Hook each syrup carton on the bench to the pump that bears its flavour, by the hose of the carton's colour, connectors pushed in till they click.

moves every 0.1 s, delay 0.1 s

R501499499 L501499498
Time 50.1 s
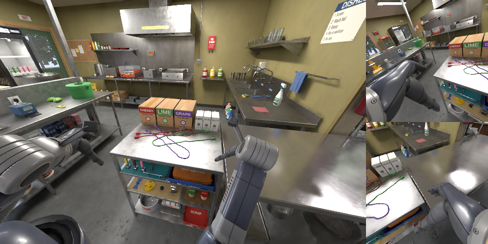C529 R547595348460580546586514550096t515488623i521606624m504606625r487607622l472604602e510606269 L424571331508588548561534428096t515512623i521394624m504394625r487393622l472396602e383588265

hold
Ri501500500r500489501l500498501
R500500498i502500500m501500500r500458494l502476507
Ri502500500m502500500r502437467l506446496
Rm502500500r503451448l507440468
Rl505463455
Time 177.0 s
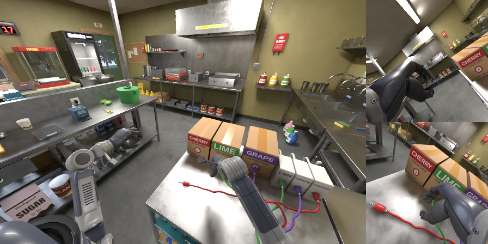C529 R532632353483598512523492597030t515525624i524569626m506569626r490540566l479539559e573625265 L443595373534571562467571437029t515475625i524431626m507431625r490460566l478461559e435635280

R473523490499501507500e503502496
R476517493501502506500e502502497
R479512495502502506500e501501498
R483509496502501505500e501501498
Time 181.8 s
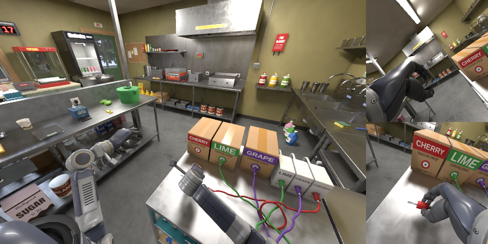C529 R508646358477594526563495577014t515531624i525560626m506560625r490543555l478542550e562621273 L443595373534571562467571437029t515475625i524431626m507431625r490460566l478461559e435635280

R505497506500526499500t505524491i497485494m500490495e473484516
R504496506501526500500t505525491
R504496506501525500500t506528488i497483493m499488494
R504497505500522499500t505523492i496486495m499490496
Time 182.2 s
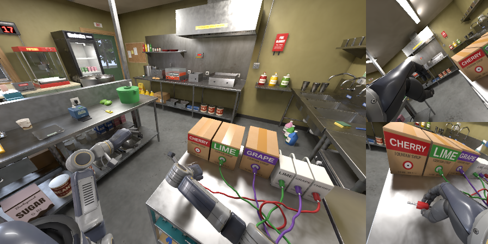C529 R511645362491594534590494542014t514531624i525559626m506560625r490543556l478542550e548613281 L443595373534571562467571437029t515475625i524431626m507431625r490460566l478461559e435635280

R504497504500518499500t506525491i496485494m499489495
R502498501500510500500t506523492i497486495m500490496
R501499499m500490495
Rt507525491i497485494m500489495
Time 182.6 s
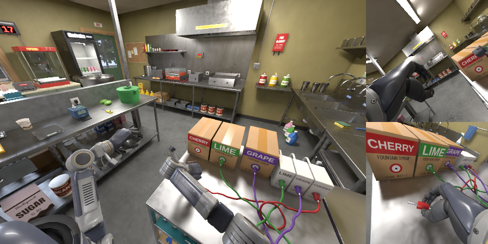C529 R512644364497594534596493526015t514531624i523560626m506561625r490543556l478542550e542608283 L443595373534571562467571437029t515475625i524431626m507431625r490460566l478461559e435635280

Rt507528489i497483493m500487494
Rt508532486i497480492m500485493
hold
R501499499i497481492 B500501500
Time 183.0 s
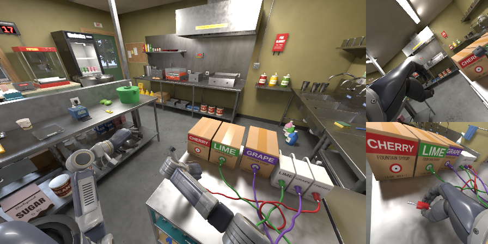C529 R512644364497594534596493527014t514531624i524559626m507561625r490543556l478542550e542608283 L443595373534571562467571437029t515475625i524431626m507431625r490460566l478461559e435635280

R502499498m498485492 B500502499
R502499498 B500503499
R502499498 B500503499
R503499498 B500504499
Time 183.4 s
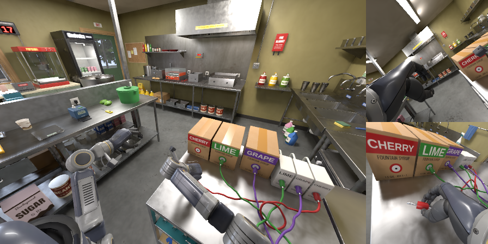C529 R512644363497594534596493527014t514531624i525559626m506560625r490543556l478542550e542609283 L443595373534571562467571437029t515475625i524431626m507431625r490460566l478461559e435635280

R504499497 B500504498
R504499497 B500505498
R504499497 B500506498
R504499497t509532486i495481492 B500507498
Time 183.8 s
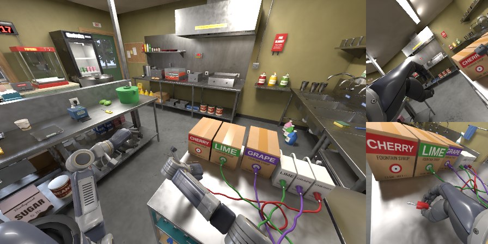C529 R514644363497594535596493527014t514531624i525559626m506560625r490543556l478542550e543610283 L443595373534571562467571437029t515475625i524431626m507431625r490460566l478461559e435635280

R503500497500499500500 B499507497
R504500497 B499507497
R505499496 B500508497
R506498496 B500509497
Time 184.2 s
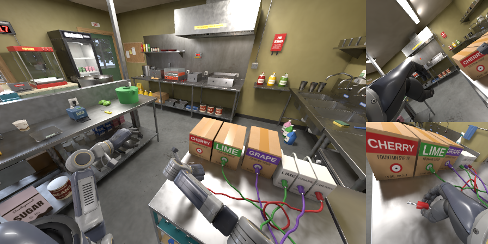C529 R515644362497594535596493528014t515531624i524559626m506560625r490543556l478542550e546611282 L443595373534571562467571437029t515475625i524431626m507431625r490460566l478461559e435635280

R506499497500499500500 B500509496
R506500497 B500510496
R506499496 B500510496
R506499496500499500500 B499511496
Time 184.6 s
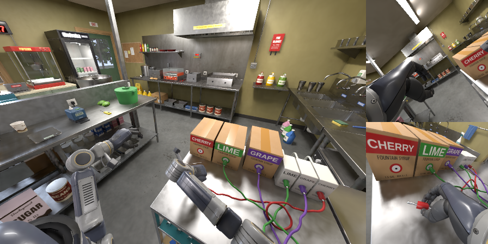C529 R518644361496594534596493529014t515531624i524559626m506560625r490543556l478542550e548613281 L443595373534571562467571437029t515475625i524431626m507431625r490460566l478461559e435635280

R507499496 B499511495
R508499495 B500512495
R507499495500499500500 B500513495
R507499496 B500513495
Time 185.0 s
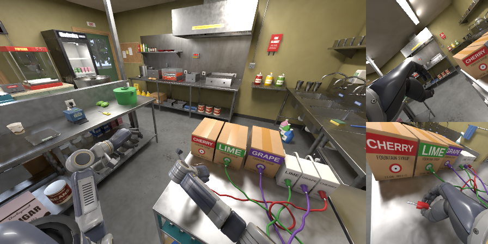C529 R521644360496594534595493530014t515531624i524559626m506560625r490543556l478542550e551615279 L443595373534571562467571437029t515475625i524431626m507431625r490460566l478461559e435635280

R508500496 B500513495
R510500495500499500500 B500515497
R512501497 B499518498
R513503500500499500500e508501499 B500520499
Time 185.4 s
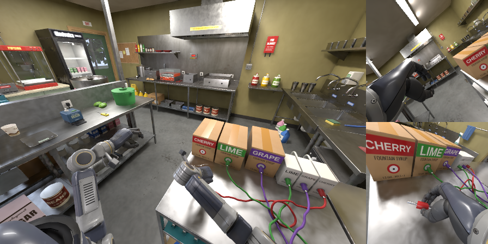C528 R527643360496594535594492532014t515531624i524559626m506560625r490543556l478542550e559618281 L445595375534570563468571438029t515475625i524431626m507431625r490460566l478461559e440636284

R515506503 B500521499
R518508505499499501500 B498521499
R519506502 B495521497
R516501494500499501500 B495519489
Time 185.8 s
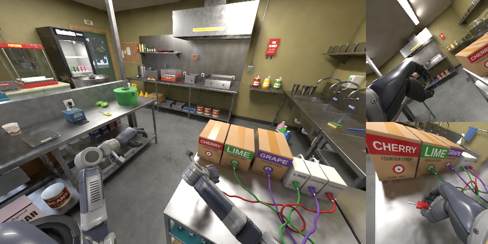C529 R537645358495594534594493533014t515531624i524559626m506560625r490543556l478542550e571620275 L451597375534571562467570437029t515475625i524431626m507431625r490460566l478461559e446636281

R513498489 B498516488
R514498489501499500500 B501512491
R510499493500498500500t509532485i496480491m499486493 B503508494
R502500500 B504507495
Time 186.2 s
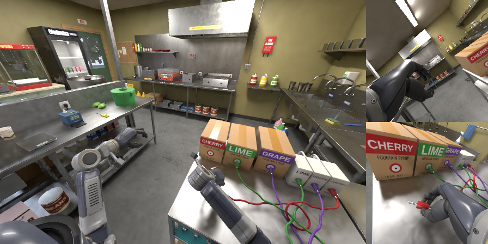C528 R536644356493593535593494535013t516531624i525559626m506559625r490543556l478542550e565622274 L447593374533570563466571438029t515475625i524431626m507431625r490460566l478461559e437636283

R498501503499499498500 B503511492
R500500499500499498500i493478490m500489494 B501515492
R505498494500498500500t501530488i493481493m500487494 B500518493
R508498492t500524492i492485495m501490496 B499520494
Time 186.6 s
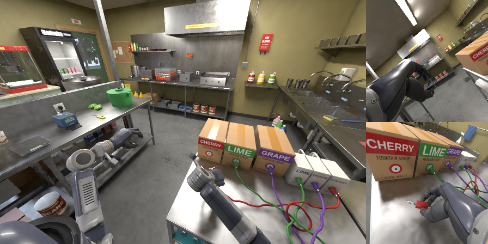C529 R536644354493594534592493538012t516532624i529558626m505559624r490543556l478542550e565623270 L443596373534571562467570437029t515475625i524431626m507431625r490460566l478461559e435635279

R509498493501499500500t501525491m501489495 B499520494
R511499496500499500500i495484494 B499519494
R512500497500499500500t503526491i496484494 B499519493
R512500497500499500500 B499518493
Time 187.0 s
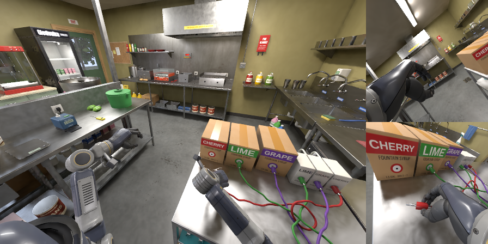C529 R541644353492594534592493539013t514531624i525558626m506559625r490543556l478542550e568625268 L443595373534571562467571437029t515475625i524431626m507431625r490460566l478461559e435635280

R510499496500498500500 B500517494
R510499495 B500517494
R511500495500499500500 B499517493
R511499496500499500500 B499517493
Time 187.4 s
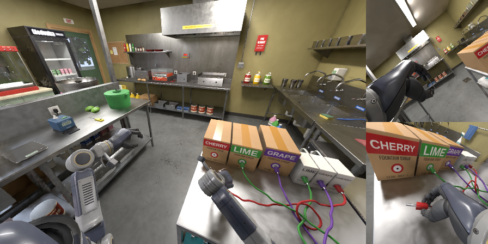C529 R545644351492594534591493541013t514531625i524558626m506559625r490543556l478542550e570626265 L443595373534571562467571437029t515475625i524431626m507431625r490460566l478461559e435635280

R510499496e508501495 B500517494
R510500496500499500500 B500516494
R510499497500498500500 B500516494
R510499496 B500516494
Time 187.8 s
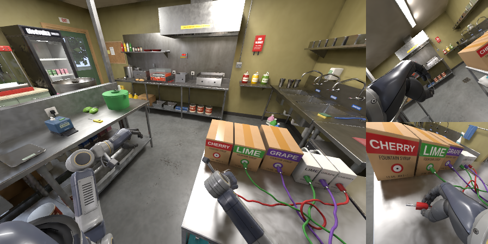C529 R550644350491594533590493544013t514531625i524558626m506559625r490543556l478542550e573627262 L443595373534571562467571437029t515475625i524431626m507431625r490460566l478461559e435635280

R510499496500499500500 B499516494
R509499496 B499515494
R509499496500499500500 B500515494
R509499497 B500515494
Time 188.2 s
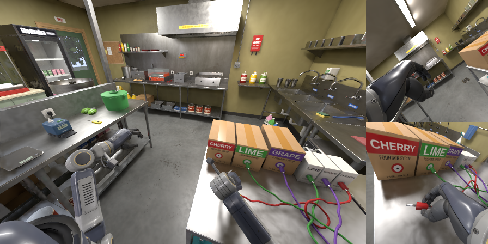C529 R554644349490594533589493545013t514531625i524558626m506559625r490543556l478542550e575628259 L443595373534571562467571437029t515475625i524431626m507431625r490460566l478461559e435635281

R509500497500499500500 B499514494
R509500497 B499514495
R509499496500499499500 B500514495
R508499497 B500513495
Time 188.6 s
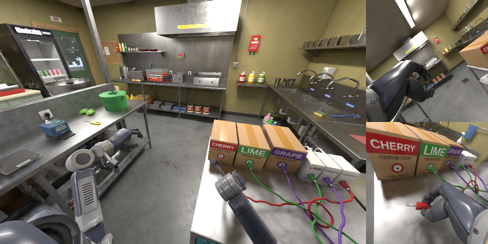C529 R557644348490594533588493546013t514531625i524558626m506559625r490543556l478542550e576629257 L443595373534571562467571437029t515475625i524431626m507431625r490460566l478461559e435635281

R507500498500499500500 B500512495
R508499497 B500512495
R508499497501499500500 B500512495
R507499497 B499511496
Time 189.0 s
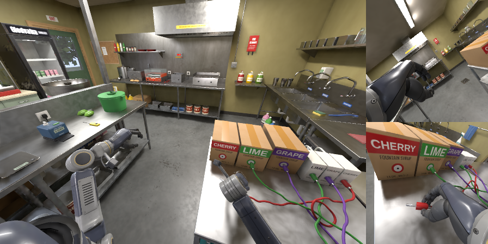C529 R560644348490594533588493548013t514531625i524558626m506559625r490543556l478542550e577630254 L443595373534571562467571437029t515475625i524431626m507431625r490460566l478461559e435635280

R506499497500499500500 B499511496
R507499497 B500510496
R507500498 B500510496
R506500498500499500500 B500509497
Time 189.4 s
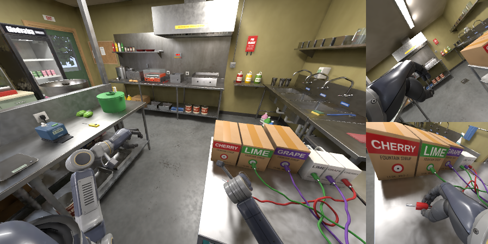C529 R563644347489594533587493549013t514531625i524558626m506559625r490543556l478542550e578631253 L443595373534571562467571437029t515475625i524431626m507431625r490460566l478461559e436635280

R505499498 B500508497
R505499498 B500508497
R505499498 B500507497
R504499498e505499499 B500507497
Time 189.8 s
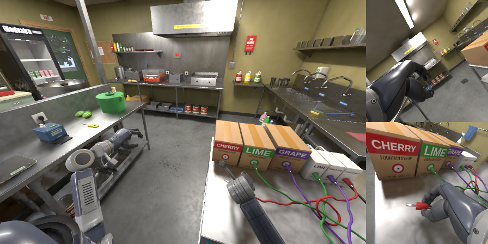C529 R565644347489594533587493550013t514531625i524558626m506559625r490543556l478542550e578631251 L443595373534571562467571437029t515475625i524431626m507431625r490460566l478461559e435635280

R504499498500499500500 B499506498
R504499498 B499505498
R503499498 B500504498
R503499498 B500504498
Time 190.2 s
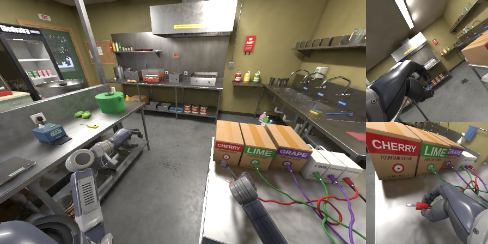C529 R567644346489594533586493550013t514531625i524558626m506559625r490543556l478542550e580631251 L443595373534571562467571437029t515475625i524431626m507431625r490460566l478461559e435635281

R503500499 B500504499
B500503499
R501499498
B500501499
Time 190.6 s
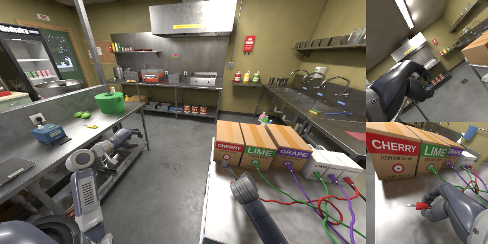C529 R567644346489594533586493550013t514531625i524558626m506559625r490543556l478542550e580631250 L443595373534571562467571437029t515475625i524431626m507431625r490460566l478461559e435635280

R502499498
R504499498
R506500498 B500501500
R506500498 B500501499
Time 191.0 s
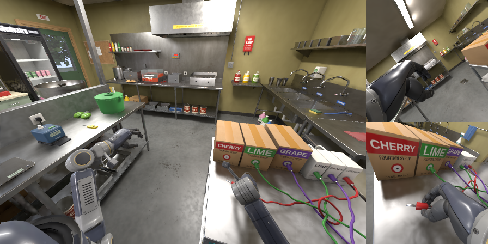C529 R569644346489594533586493550013t514531625i524558626m506559625r490543556l478542550e580631250 L443595373534571562467571437029t515475625i524431626m507431625r490460566l478461559e435635281

B500502497
R500499499500499500500 B500502496
B500503496
R499499500 B501503496
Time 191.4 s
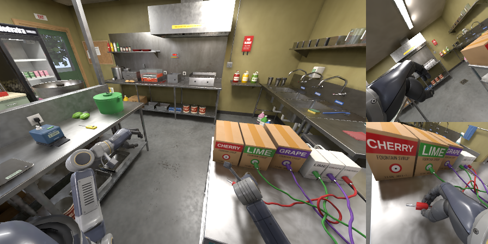C529 R569644346488594533586493551013t514531625i524558626m506559625r490543556l478542550e580631249 L443595373534571562467571437029t515475625i524431626m507431625r490460566l478461559e435635280

R499499500500499500500 B501504495
R499500501 B500504494
R499499501500499500500 B500505493
R498499500500498500500 B501505492
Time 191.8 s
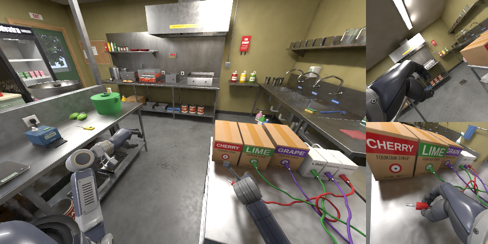C529 R568644347488594532585493552013t514531625i524558626m506559625r490543556l478542550e580631250 L443595373534571562467571437029t515475625i524431626m507431625r490460566l478461559e435635280

R498499500501498500500 B501506492
R499500501500498500500 B500506491
R498499501500498500500t505527490m499488495 B500507490
R498498501500498500500 B501507490
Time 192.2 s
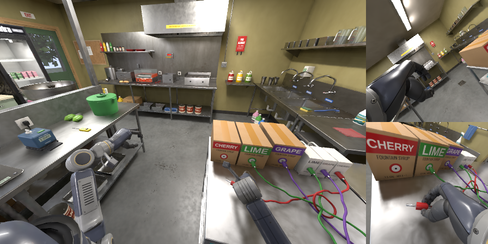C529 R567644348487594532583493555013t514531625i524558626m506559625r490543556l478542550e580631250 L443595373534571562467571437029t515475625i524431626m507431625r490460566l478461559e435635280

R498499501500498500500 B501508489
R498500501500498500500 B501508488
R497500501500498500500 B501509488
R497499501500497500500 B501509487
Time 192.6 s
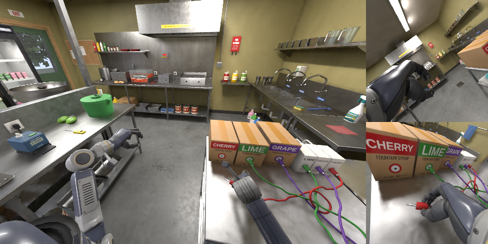C529 R566644349485594531581493558013t514531625i524558626m506559625r490543556l478542550e580631250 L443595373534571562467571437029t515475625i524431626m507431625r490460566l478461559e435635280

R497499502501497500500 B500510486
R497499502501497500500 B501510486
R496499501500497500500 B501511485
R497499502500497500500 B501511484
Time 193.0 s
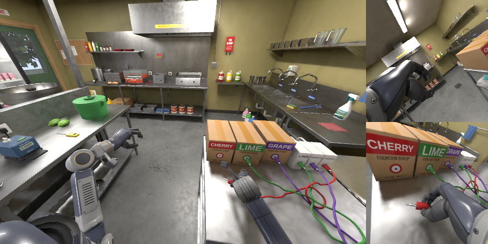C529 R565644350484594531578493562013t514531625i524558626m506559625r490543556l478542550e581631251 L443595374534571562467571437029t515475625i524431626m507431625r490460566l478461559e435635281

R497500502500497500500 B501511484
R496499501500497500500 B501511484
R496499501500497500500 B501512483
R496499502500496500500 B501513482
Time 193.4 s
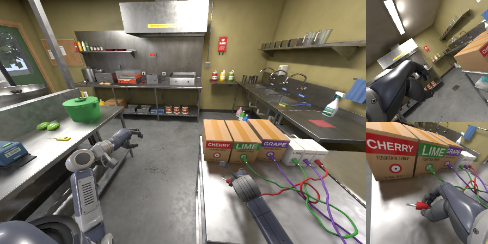C529 R563644351482594530575493565013t514531625i524558626m506559625r490543556l478542550e581630252 L443595373534571562467571437029t515475625i524431626m507431625r490460566l478461559e435635280

R495499502500496500500 B501513481
R495499502500497500500 B501513481
R496499502500497500500 B502514481
R496500502500496500500 B502514480
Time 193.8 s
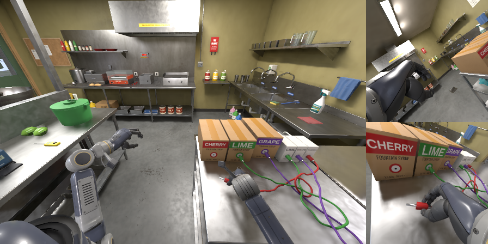C529 R560644353481594529571493570013t514531625i524558626m506559625r490543556l478542550e581630253 L443595374534571562467571437029t515475625i524431626m507431625r490460566l478461559e435635281

R495500502500496500500 B502514480
R495499502501496500500 B501514480
R495499501501496500500 B501515479
R495499501500496500500 B501515478
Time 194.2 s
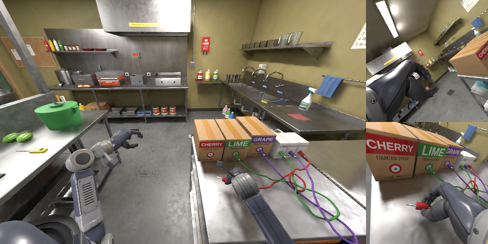C529 R558644354479594528567493574013t514531625i524558626m506559625r490543556l478542550e581629253 L443595373534571562467571437029t515475625i524431626m507431625r490460566l478461559e435635280

R494499502500495500500 B502515478
R494499502500495500500e504496504 B502516478
R495500502500496500500 B502516478
R495499502500496500500 B501516477
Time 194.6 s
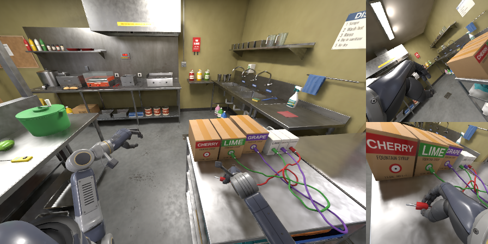C529 R555644355477594526562493579013t514531625i524558626m506559625r490543556l478542550e582628254 L443595373534571562467571437029t515475625i524431626m507431625r490460566l478461559e435635280

R493499501500495500500 B501516477
R494499501500495500500 B502516477
R493499501500496500500 B502516477
R494499502500496500500 B502517476
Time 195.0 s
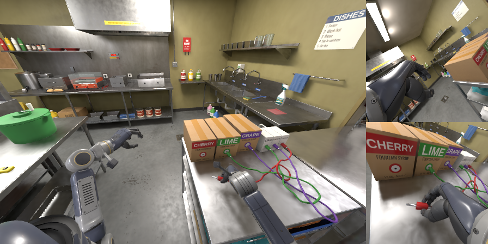C529 R552644356475594524556493583013t514531625i524558626m506559625r490543556l478542550e583627256 L443595373534571562467571437029t515475625i524431626m507431625r490460566l478461559e435635281

R494500501500495500500 B502517476
R493499500501495500500 B502517476
R493499501501495500500 B501517476
R493499501500495500500 B501517475
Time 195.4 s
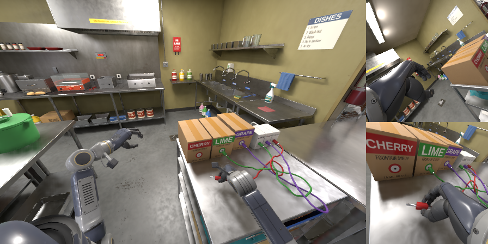C529 R549644357474594523549493587013t514531625i524558626m506559625r490543556l478542550e583627256 L443595373534571562467571437029t515475625i524431626m507431625r490460566l478461559e435635280

R494499500500495500500 B502517475
R494499500500495500500 B502517476
R494500501500496500500 B502517476
R493499501500496500500 B502517475
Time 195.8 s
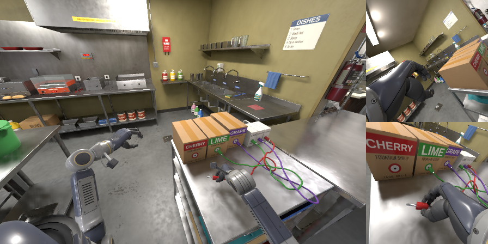C529 R546644358472594521543493590013t514531625i524558626m506559625r490543556l478542550e583626257 L443595373534571562467571437029t515475625i524431626m507431625r490460566l478461559e435635280

R493499500500495500500 B502518475
R493499499500495500500 B502518476
R493499499500495500500 B502517476
R493499500500495500500 B502517475
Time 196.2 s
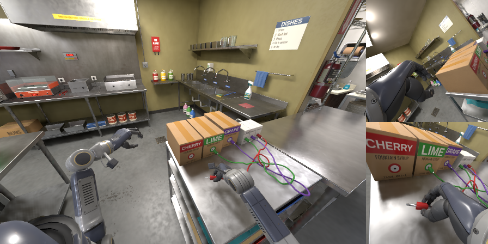C529 R543644358471594518536493593013t514531625i524558626m506559625r490543556l478542550e583625258 L443595373534571562467571437029t515475625i524431626m507431625r490460566l478461559e435635280

R494499500500495501500 B501517475
R493499499501495500500 B501517476
R493499499501496500500e503496503 B502517476
R493499499500496500500 B502517476
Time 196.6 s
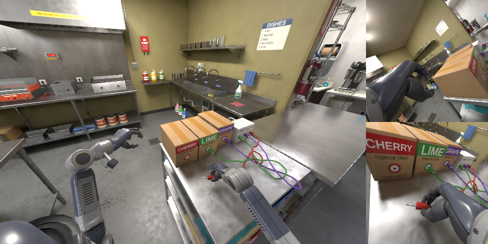C529 R539644358469594516529493596013t514531625i524558626m506559625r490543556l478542550e584625259 L443595373534571562467571437029t515475625i524431626m507431625r490460566l478461559e435635281

R494500499500495500500 B502516476
R493500499500495500500 B502516477
R494499499500496500500 B502516477
R494498498500496500500 B501516477
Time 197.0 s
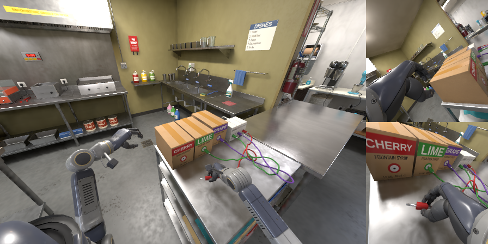C529 R536644358468594514522493597013t514531625i524558626m506559625r490543556l478542550e584624260 L443595373534571562467571437029t515475625i524431626m507431625r490460566l478461559e435635280

R493499498500495500500 B501516477
R493499498500495500500 B502516478
R494499498500496500500 B502516478
R495500499500496500500 B501515478
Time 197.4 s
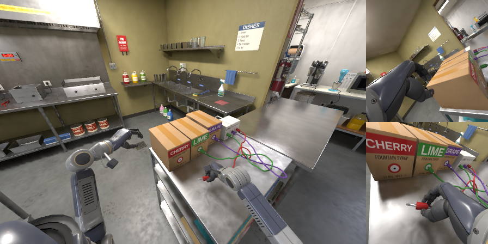C529 R533644358467594511515493599013t514531625i524558626m506559625r490543556l478542550e584623261 L443595373534571562467571437029t515475625i524431626m507431625r490460566l478461559e435635280

R495500498500496500500 B501515478
R494499497501496500500 B502515479
R494498498501496500500 B502515480
R494499498500496500500 B501514480
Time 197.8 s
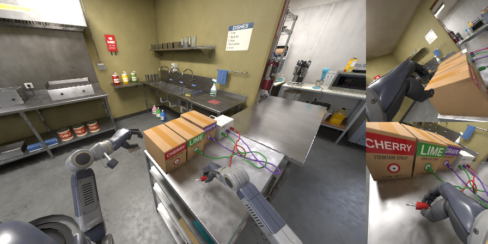C529 R530644358467594510508493599013t514531625i524558626m506559625r490543556l478542550e584623262 L443595373534571562467571437029t515475625i524431626m507431625r490460566l478461559e435635281

R495499498500496500500 B501513480
R495499497500496500500 B501513481
R495499497500496500500 B502513481
R495499498500497500500 B502513482
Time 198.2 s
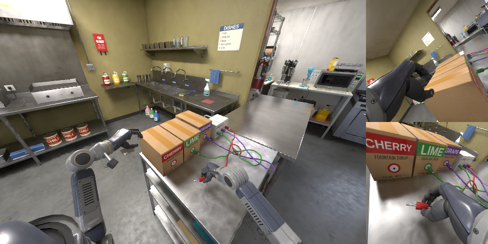C529 R527644357466594507502493600013t514531625i524558626m506559625r490543556l478542550e584622263 L443595373534571562467571437029t515475625i524431626m507431625r490460566l478461559e435635281

R495500498500497500500 B501513482
R496500497500497501500 B501512483
R496499497500497500500 B501512483
R496498497500497500500 B501511484
